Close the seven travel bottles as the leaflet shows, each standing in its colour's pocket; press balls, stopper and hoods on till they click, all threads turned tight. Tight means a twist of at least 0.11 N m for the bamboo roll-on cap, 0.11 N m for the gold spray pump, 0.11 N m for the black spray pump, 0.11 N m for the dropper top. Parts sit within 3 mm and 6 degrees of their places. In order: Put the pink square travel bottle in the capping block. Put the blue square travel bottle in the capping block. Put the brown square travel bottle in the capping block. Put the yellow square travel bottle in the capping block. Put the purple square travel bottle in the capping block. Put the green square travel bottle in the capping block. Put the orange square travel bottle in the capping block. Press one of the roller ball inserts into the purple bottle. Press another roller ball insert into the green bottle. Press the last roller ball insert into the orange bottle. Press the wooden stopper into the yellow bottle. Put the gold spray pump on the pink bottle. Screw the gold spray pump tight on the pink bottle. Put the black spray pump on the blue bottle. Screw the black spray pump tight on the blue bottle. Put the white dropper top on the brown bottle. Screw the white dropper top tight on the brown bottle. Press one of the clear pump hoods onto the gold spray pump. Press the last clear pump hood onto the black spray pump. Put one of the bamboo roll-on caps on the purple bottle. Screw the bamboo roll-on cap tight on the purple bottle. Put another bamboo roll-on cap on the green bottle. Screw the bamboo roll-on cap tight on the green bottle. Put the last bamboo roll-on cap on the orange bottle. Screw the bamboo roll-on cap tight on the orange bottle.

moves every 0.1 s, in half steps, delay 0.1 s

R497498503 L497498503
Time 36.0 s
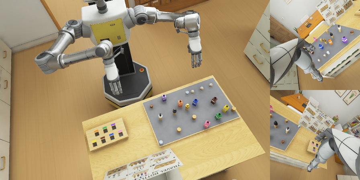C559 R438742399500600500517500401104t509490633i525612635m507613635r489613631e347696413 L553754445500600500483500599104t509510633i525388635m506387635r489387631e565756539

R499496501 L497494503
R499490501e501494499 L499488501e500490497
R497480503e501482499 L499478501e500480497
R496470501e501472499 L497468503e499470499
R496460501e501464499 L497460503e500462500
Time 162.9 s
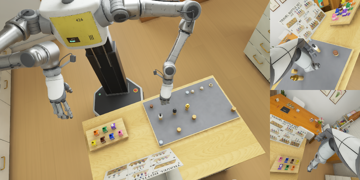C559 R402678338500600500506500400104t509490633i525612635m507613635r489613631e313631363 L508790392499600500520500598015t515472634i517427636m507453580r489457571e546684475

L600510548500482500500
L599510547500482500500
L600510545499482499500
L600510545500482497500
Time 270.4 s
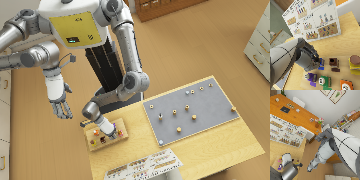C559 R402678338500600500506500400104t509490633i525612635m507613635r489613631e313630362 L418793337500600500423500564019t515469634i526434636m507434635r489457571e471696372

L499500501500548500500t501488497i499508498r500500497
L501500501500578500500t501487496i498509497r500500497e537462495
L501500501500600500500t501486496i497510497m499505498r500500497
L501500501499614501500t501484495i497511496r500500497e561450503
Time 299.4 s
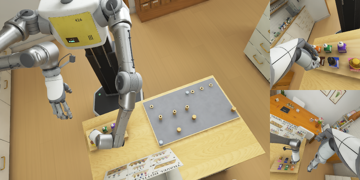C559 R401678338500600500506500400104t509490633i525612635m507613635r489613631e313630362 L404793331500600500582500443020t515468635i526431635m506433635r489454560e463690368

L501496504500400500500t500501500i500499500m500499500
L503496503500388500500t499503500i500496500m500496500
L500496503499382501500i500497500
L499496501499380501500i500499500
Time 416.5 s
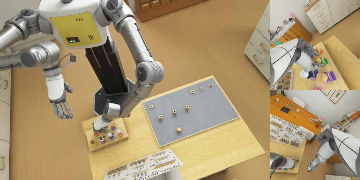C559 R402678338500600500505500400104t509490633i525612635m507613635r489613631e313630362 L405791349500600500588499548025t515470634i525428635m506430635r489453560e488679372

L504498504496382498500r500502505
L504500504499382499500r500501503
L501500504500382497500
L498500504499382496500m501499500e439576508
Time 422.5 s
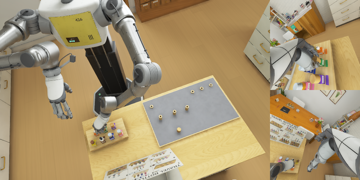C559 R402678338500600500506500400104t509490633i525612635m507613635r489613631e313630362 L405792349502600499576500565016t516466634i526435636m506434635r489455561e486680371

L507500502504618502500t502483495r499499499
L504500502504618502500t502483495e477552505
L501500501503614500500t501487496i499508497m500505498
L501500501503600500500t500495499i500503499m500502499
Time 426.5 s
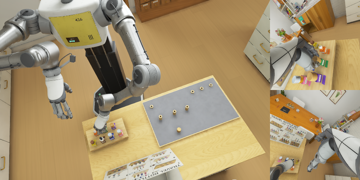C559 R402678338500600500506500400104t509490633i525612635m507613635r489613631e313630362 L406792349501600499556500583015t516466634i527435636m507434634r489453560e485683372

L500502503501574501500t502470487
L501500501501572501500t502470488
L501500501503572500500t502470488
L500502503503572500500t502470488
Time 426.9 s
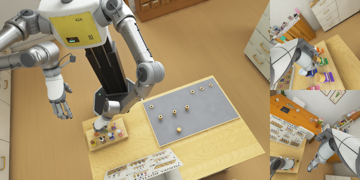C559 R402678338500600500506500400104t509490633i525612635m507613635r489613631e313630362 L406792349501600499590500543015t516465634i527435636m507434635r489453560e489681373

L500502503501574501500t502470488i495518493
L501500504501574501500t502470488
L501500504501570499500t502470488
L501502504501556499500t502470488i496521492m500510495
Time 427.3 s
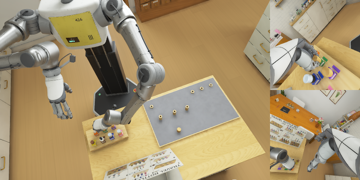C559 R402678338500600500505500400104t509490633i525612635m507613635r489613631e313630362 L406792349500600499600500493015t516465634i526433636m506436634r489453560e489685374

L501502504501538499500t502470488m500508496
L501502504501520499500t502470488i497523491
Lt502471488m500504498
Lt501471488m500503499
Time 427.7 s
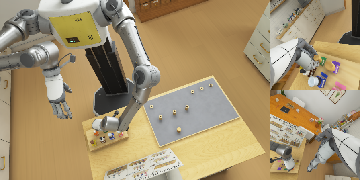C559 R402678338500600500506500400104t509490633i525612635m507613635r489613631e313630362 L406792349500600499594500465012t516464633i525432636m507440632r489453560e484687372

Lt501472488i497524491
Lt501472488
Lt501472488
Lt500478492i496518494m500501500
L501496504t500493498i498506498
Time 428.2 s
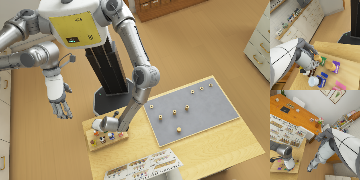C559 R402678338500600500506500400104t509490633i525612635m507613635r489613631e313630362 L406792349500600500594500465011t516464633i528432636m507441632r489453560e484687372

L498492504t500501500i499500500m500499500
L498490504i499500500
L498490504i499500500m500499500
L500488503t500500499i500499500m500499500
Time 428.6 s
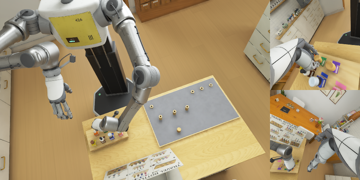C559 R402678338500600500506500400104t509490633i525612635m507613635r489613631e313630362 L406791349500600500594500465015t516466634i527430637m507440632r489453560e484686372

L499482501t500502500i500497500m500497500
L499470501t499506500i500494499m500490501r500501503
L504458502500498500500t499508501i499494499m500486502r500503507
L523448501500492500500i499497499m500490502r500503507
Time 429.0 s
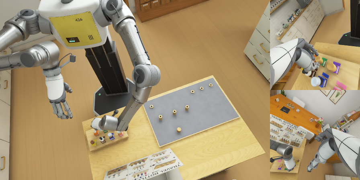C559 R402678338500600500506500400104t509490633i525612635m507613635r489613631e313630362 L406788349500600499593500464022t515469633i527426636m507435633r489453561e484683371

L545448501500484500500t500502500r500502506
L576462499500474500500i500501500m500499501r500501504
L599482500500466500500i500501500m500499501r500500503
L610498501501464501500
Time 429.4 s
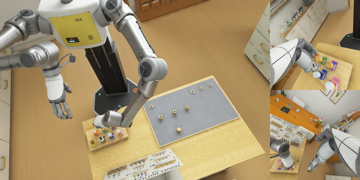C559 R402678338500600500506500400104t509490633i525612635m507613635r489613631e313630362 L415778349500600499597499475033t515474634i526424636m507425635r489457570e495673374

L609508502501462501500
L608512500500462500500
L606512499499462499500
L608512500500462500500
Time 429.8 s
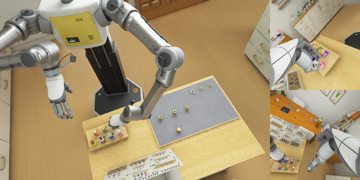C559 R402678338500600500506500400104t509490633i525612635m507613635r489613631e313630362 L438779348500600499600500502033t515474634i526424636m507424635r489456571e513673386

L609512499500462500500
L609512499500464500500
L609512499499462499500
L608512500499462499500
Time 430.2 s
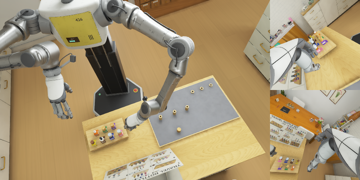C559 R402678338500600500506500400104t509490633i525612635m507613635r489613631e313630362 L460782348500600500596500529033t515474634i526424636m507424635r489456571e527674400

L605512500499462499500
L606512499500462500500
L606512499500462500500
L608512500499462499500
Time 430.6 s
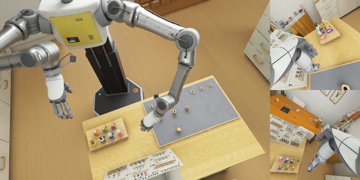C559 R402678338500600500506500400104t509490633i525612635m507613635r489613631e313630362 L483785347500600500585500553033t515474634i526424636m507424635r489456571e535676414

L605512500499462499500
L608514500499462499500
L603516499499464499500
L593518500499468499500
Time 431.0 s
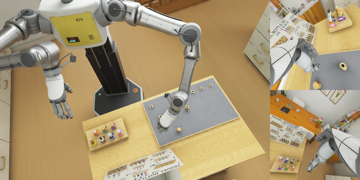C559 R402678338500600500506500400104t509490633i525612635m507613635r489613631e313631362 L506788347500600500567500574033t515474634i526424636m507424635r489456571e540679425

L578522501499472499500
L558526500499478499500
L538526500499484499500
L520522501
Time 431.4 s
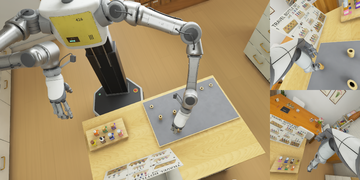C559 R402678338500600500506500400104t509490633i525612635m507613635r489613631e313631362 L523793346500600500550500586033t515474634i526424636m507424635r489456571e541684430

L507516502499496499500
hold
hold
L497498503
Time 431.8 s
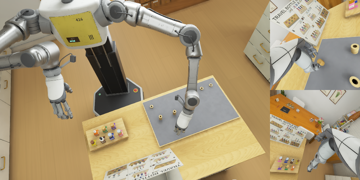C559 R402678338500600500506500400104t509490633i525612635m507613635r489613631e313631362 L526797346500600500547500588033t515474634i526424636m507424635r489456571e540687431

hold
L499498501
hold
L499500501
L496512501
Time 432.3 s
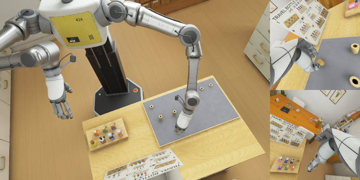C559 R402678338500600500506500400104t509490633i525612635m507613635r489613631e313631362 L526797346501600500547500588033t515474634i526424636m507424635r489456571e540688431

L497524500
L497534500
L499536501
L497528503
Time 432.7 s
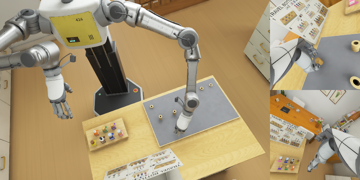C559 R402678338500600500506500400104t509490633i525612635m507613635r489613631e313631362 L526803346500600500547500588033t515474634i526424636m507424635r489456571e538692430

L497516503
L496506501
hold
hold
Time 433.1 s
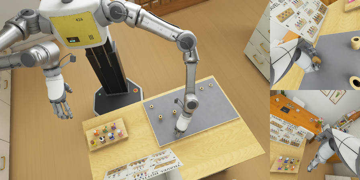C559 R402678338500600500506500400104t509490633i525612635m507613635r489613631e313631362 L526806346500600500547500588033t515474634i526424636m507424635r489456571e537696430

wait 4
L497496503
hold
hold
hold
L499498501t500498501i500504500m500504500
L500500503t500497501i500506500m500505500
Lt501496500i500506500m500506500
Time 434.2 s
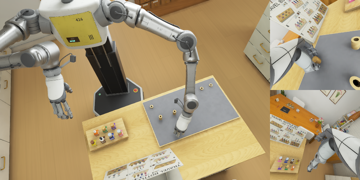C559 R402678338500600500506500400104t509490633i525612635m507613635r489613631e313631362 L526806346501600500547500588030t515473634i526427636m507427636r489456571e537696430

Lt501495500i500506500m500506500
Lt501495500i500506500m500506500
Lt501496500i500506500m500506500
Lt500497499i499502499m500502499
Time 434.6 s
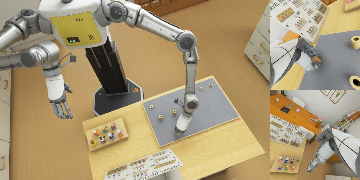C559 R402678338500600500506500400104t509490633i525612635m507613635r489613631e313631362 L526806346501600500547500588019t515469635i526434636m507433636r489456571e537697430

Lt501490497i499504498m500504497r500500498
Lt502483495i498506498m499506497r500500497
Lt502482495i498508498m499507497r500500497
L497492503t501483495i498509497m500508497r500500497
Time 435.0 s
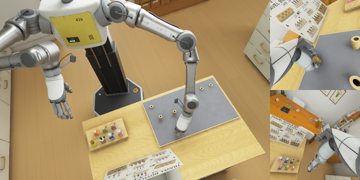C559 R402678338500600500506500400104t509490633i525612635m507613635r489613631e313631362 L526806346501600500547500588017t516467634i526434636m506434635r489456569e537697430

L497482503t501484495i499510496r500500497
L499468501t501484495i499510497r500500497
L497454500t501483495r500499497
L496436501t501483495r500499497
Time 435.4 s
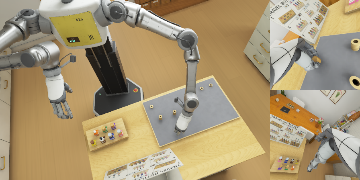C559 R402678338500600500506500400104t509490633i525612635m507613635r489613631e313631362 L526802346501600500547500588016t516467634i526434636m507434635r489456565e538694431

L490422498500498500500t501483495r500499497
L471412489500492500500t501483495
L448412477501484501500t501483495r500499498
L425428469501478501500t501483495
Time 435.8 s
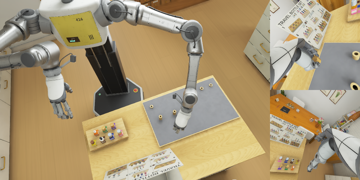C559 R402678338500600500505500400104t509490633i525612635m507613635r489613631e313631362 L522787344501600499543500590016t516467634i526434636m507434635r489455561e542680431

L409444465500476500500t501483495r500498499
L399462466500474500500t501483495
L395470470500474500500t501483495e471472428
L393476474500474500500t501483495e465482425
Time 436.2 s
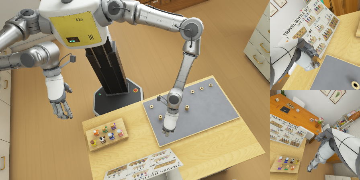C559 R402678338500600500505500400104t509490633i525612635m507613635r489613631e313631362 L504776337501600500526500597016t516467634i526434636m507434635r489453560e540669422

L390474474500474500500t501483495e464488430
L389476481501474499500t501483495
L387478485501476499500t501483495
L387476488500476500500t501483495
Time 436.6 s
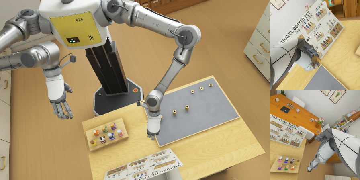C559 R402678338500600500506500400104t509490633i525612635m507613635r489613631e313631362 L482772332501600500507500600016t516467634i526434636m507434635r489453560e533666409

L386478492500476500500t501483495e444516429
L386476495500476500500t501483495e436516426
L385476498500476497500t501483495e430518426
L387478505500476497500t501483495e424522428
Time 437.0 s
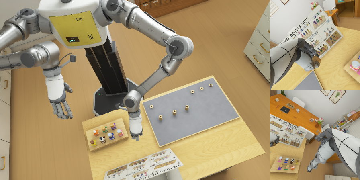C559 R402678338500600500506500400104t509490633i525612635m507613635r489613631e313630362 L459767330500600500490500599016t516467634i526434636m507434635r489453560e523669395

L387478508500476500500t501483495e417520430
L386476511500476500500t501483495e413520434
L388478515500476500500t501483495e409520438
L386476519500476500500t501483495e401520442
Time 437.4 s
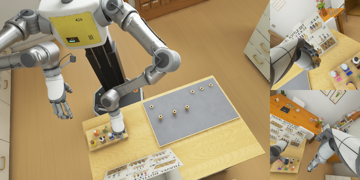C559 R402678338500600500505500400104t509490633i525612635m507613635r489613631e313630362 L436763331500600500472500596016t516467634i526434636m507434635r489453560e508673382

L389478522501476499500t501483495
L390478526501474499500t501483495
L392482531500474500500t501483495e389526461
L390492535500472500500t501483495
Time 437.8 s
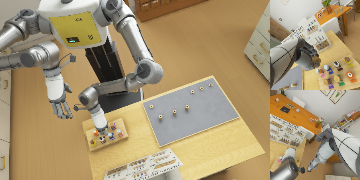C559 R402678338500600500505500400104t509490633i525612635m507613635r489613631e313630362 L414759336500600501455499589016t516467634i526434636m507434635r489453560e488677371

L396508538500472500500t501483495m499508497
L415540536501478499500t501483495
L438568528499484499500t501483495e418562506
L468584516499490499500t501483495e447554511
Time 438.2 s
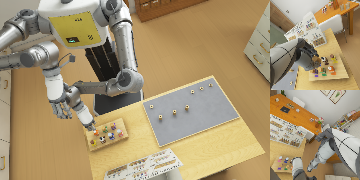C559 R401678338500600500505500400104t509490633i525612635m507613635r489613631e313630362 L394764343501600501440499580016t516467634i526434636m507434635r489453560e466686367

L490580507t501483495e473546515
L503568503t501483495e488538514
L503554503t501483495
L501534501t500483495
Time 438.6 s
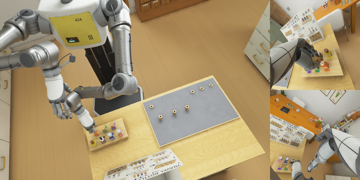C559 R402678338500600500506500400104t509490633i525612635m507613635r489613631e313630362 L392779344501600501437500578016t516467634i526434636m507434635r489453560e457696370

L501520501t500483495
L501508501t500483495
Lt500483495
Lt500483495
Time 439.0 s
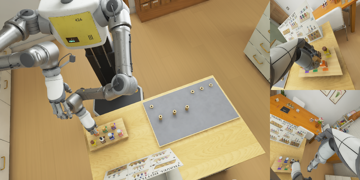C559 R402678338500600500506500400104t509490633i525612635m507613635r489613631e313630362 L392784344501600501438500578016t516467634i526434636m507434635r489453560e456700371

Lt500483495
Lt500483495
Lt500483495
Lt500483495
Lt500483495
Lt500483495
L503500503t500483495
Lt500483495
Lt500483495
Lt500483495
Lt500484495
Lt500484495
L501502501t500483495
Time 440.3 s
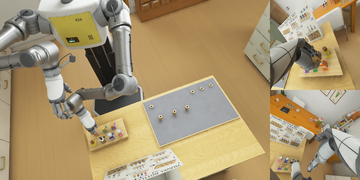C559 R402678338500600500506500400104t509490633i525612635m507613635r489613631e313630362 L392784344501600501438500578016t516467634i526434636m507434635r489453560e457700371

L501504501t500483495
L500508503t500483495
L500508503t500484495
L500508503t500484495
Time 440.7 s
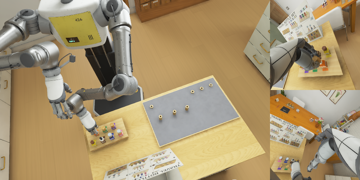C559 R402678338500600500506500400104t509490633i525612635m507613635r489613631e313630362 L392785344501600501438500578016t516467634i526434636m507434635r489453560e457700372

L500508503t500483495
L500510503t499483495
L501510501t499484495
L501508501t499484495
